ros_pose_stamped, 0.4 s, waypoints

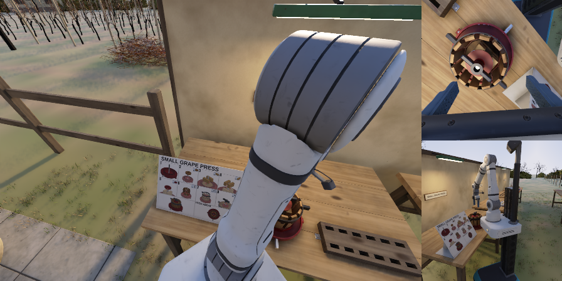R 132 -323 293, 0 -1 -100, -9 100 -1, 110. Base. Camera -4 108 844, 64 -38 -67, -50 -86 0
pose: {position: {x: 0.1315, y: -0.3233, z: 0.2927}, orientation: {x: 0.047, y: -0.999, z: 0.005, w: 0.001}}
gripper: {position: 0.1100}
base: {forward: 0.0000, left: 0.0000, turn_left: 0.000}

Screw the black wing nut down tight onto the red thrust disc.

finished: true
